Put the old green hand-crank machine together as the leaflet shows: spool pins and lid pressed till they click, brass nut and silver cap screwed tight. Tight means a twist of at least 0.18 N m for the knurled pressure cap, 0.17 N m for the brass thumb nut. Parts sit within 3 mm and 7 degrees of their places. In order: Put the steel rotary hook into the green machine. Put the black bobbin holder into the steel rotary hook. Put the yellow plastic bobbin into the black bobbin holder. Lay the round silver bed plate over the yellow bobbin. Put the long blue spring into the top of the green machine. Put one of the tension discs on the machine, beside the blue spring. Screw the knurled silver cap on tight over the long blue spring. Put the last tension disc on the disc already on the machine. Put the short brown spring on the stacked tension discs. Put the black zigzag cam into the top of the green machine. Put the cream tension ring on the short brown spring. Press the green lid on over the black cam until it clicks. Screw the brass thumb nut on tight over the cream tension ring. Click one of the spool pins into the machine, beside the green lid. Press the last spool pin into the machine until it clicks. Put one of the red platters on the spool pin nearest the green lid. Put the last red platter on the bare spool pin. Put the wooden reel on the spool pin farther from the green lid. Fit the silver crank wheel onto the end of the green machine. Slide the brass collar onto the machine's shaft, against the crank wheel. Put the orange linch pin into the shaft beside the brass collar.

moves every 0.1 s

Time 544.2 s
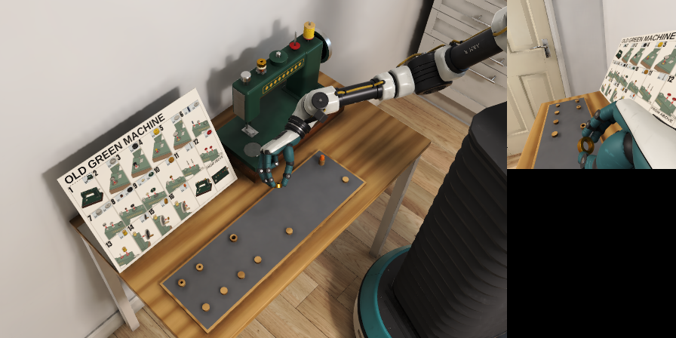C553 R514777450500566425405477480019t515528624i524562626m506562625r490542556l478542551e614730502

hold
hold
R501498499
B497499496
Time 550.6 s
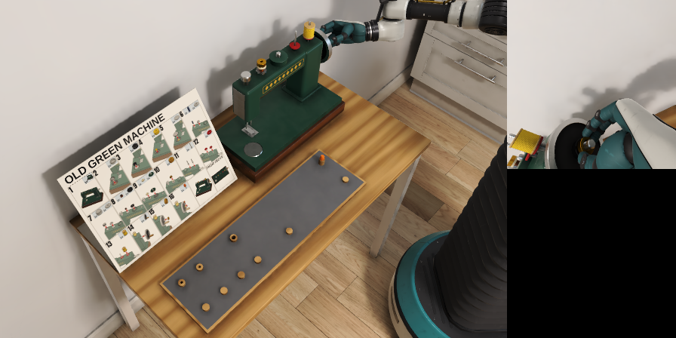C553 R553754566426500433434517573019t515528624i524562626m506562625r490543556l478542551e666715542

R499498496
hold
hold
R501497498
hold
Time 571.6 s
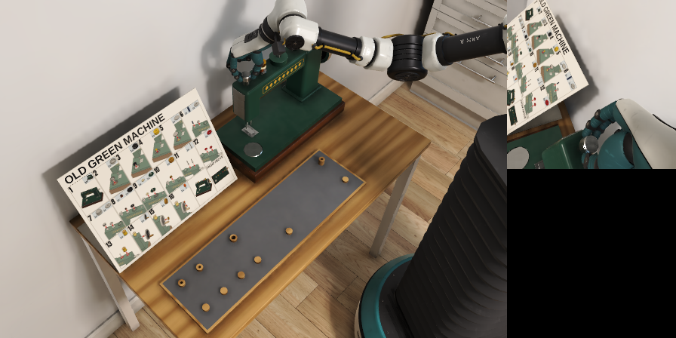C553 R494736506500600499401500512018t510530624i524561625m507564625r490540561l479540555e594713495

R501498501500514500500t512532487r500501497l500500498
R501497501500514500500
R501497502500514500500t514532487r500501498l500501498
R502498502501514500500
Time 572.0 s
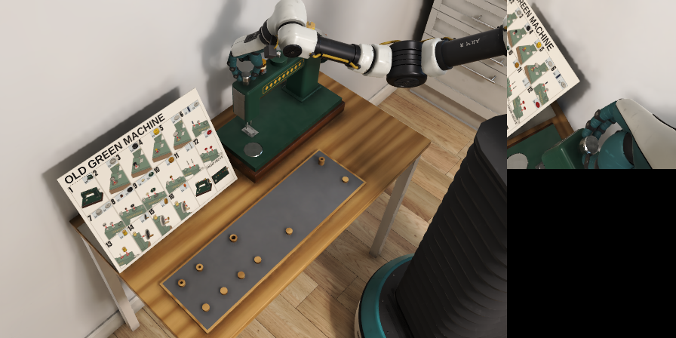C553 R494736506500600499405500532018t509530624i524561625m506564625r490541557l479540552e593714491

R501498501501515500500t514533486r500501499l500501499
R501498500501514500500
R501498501500509500500
R502498501t513532486r499501499l500501500
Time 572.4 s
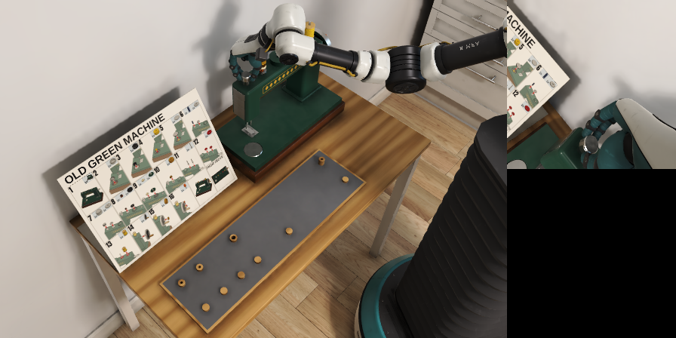C553 R494736506499600500412500547017t511530624i524561625m506563625r490542557l478541551e592715487

hold
hold
R502498501501505499500
R502498501501510499500
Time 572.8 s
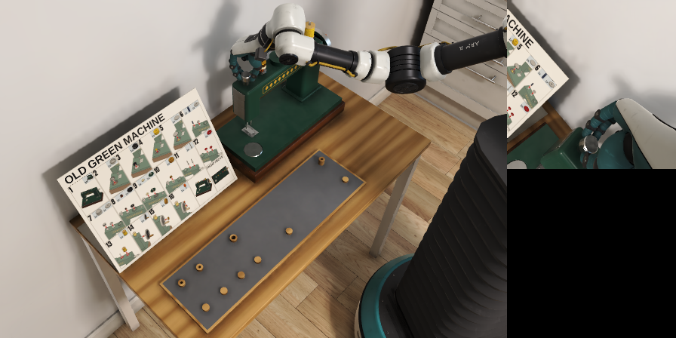C553 R494736506500600500413500549017t512530624i524561625m506563625r489543556l478542551e591715487

R501498501500513500500
R502498501500513500500t513533486i497485494
R502498501500513500500
R502498502501512500500
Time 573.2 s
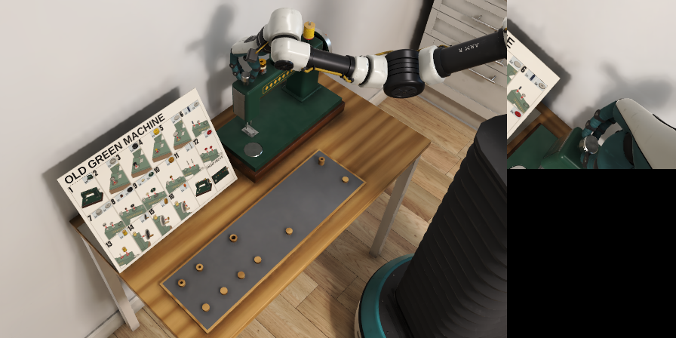C553 R494736506500600500421500561017t512530624i524560625m506564625r489543556l478542551e590714483

hold
R502497501500504499500t516533486
hold
hold
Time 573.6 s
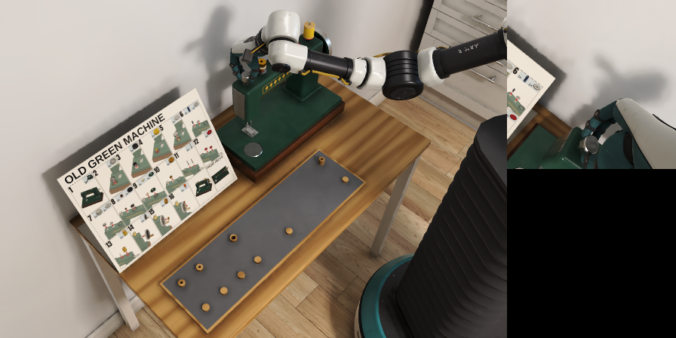C553 R494736506500600500426500567017t511530624i525560625m506564625r489543556l478542551e588714481

Rt514526491i497489496m500487495
Rt505509498i499496499m500496498
R502497502t500499500i500501500m500501500
R502496501t500497500i500503500m499503500
R503493501t501496500i500505500m499505500
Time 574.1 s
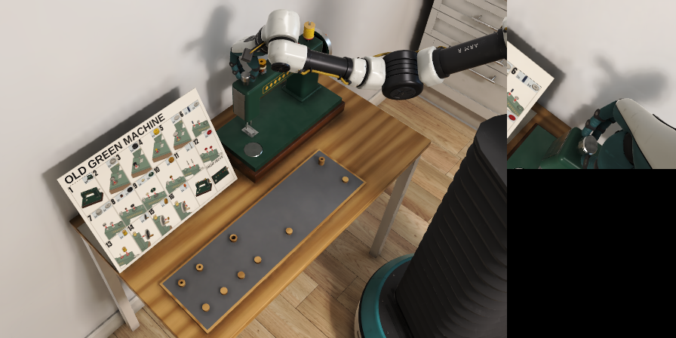C553 R494736507500600500426500568022t510527624i525563625m506566625r489543556l478542551e588713481

R503490500t503489500i500513500m500511500r500500503l501498503
R504484499t504491500i499512500m500507500r500499504l500499503
R508479499t503495500i499507500r501498507l500499504
R518476499t502500500r500499504
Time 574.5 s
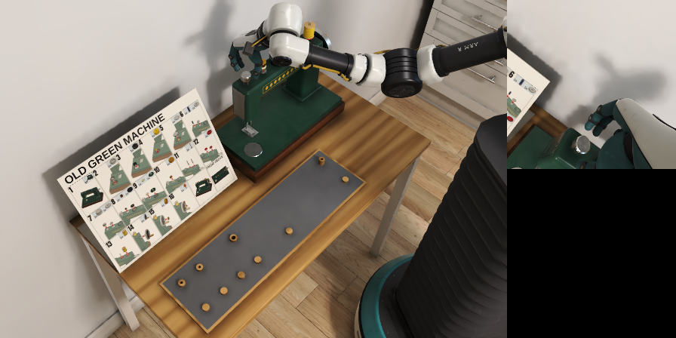C553 R495730507500600500427500568042t514518624i524575625m506574625r490541560l478541554e588713482

R530477500r500501503l501498504
R542478501r500500502
R549479501500500500500r500499503l501499503
R553479501
